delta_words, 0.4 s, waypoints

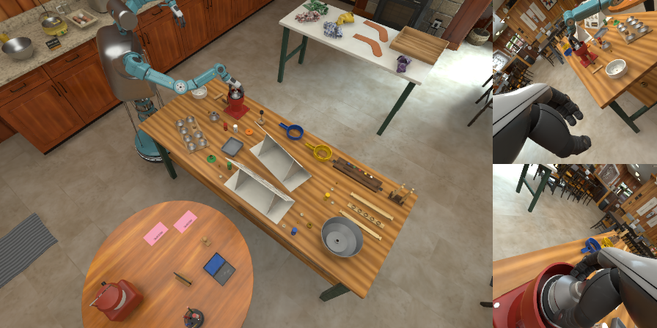R -76 1354 1464, 0 100 0, 95 0 -31, 60, tips 15 10 124, 24 84 125, 6 85 126. L -518 1191 2045, 0 100 0, -80 0 60, 28, tips 15 -26 124, 24 -68 125, 6 -68 125. Base. Camera 1527, 0 84 54, 100 0 0

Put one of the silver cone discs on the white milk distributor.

R down 8 away 2 tipaway 0 open 1t500499500i500501500m500501500 L near 1t499500500i500500500m500500500 B500500500
